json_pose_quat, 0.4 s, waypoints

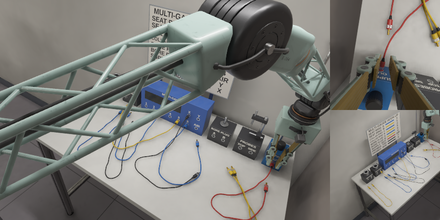R 937 -518 80, 1 0 -100, -10 100 0, 22. Base. Camera 193 -384 754, 70 37 -62, 52 -85 8
{"arm": {"position": [0.937, -0.518, 0.080], "rotation": [0.006, -0.048, 0.999, -0.001], "gripper": 0.022}, "base": [0.000, 0.000, 0.000]}

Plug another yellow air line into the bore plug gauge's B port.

{"arm": {"position": [0.880, -0.490, 0.088], "rotation": [0.001, -0.186, 0.982, -0.001], "gripper": 0.025}}
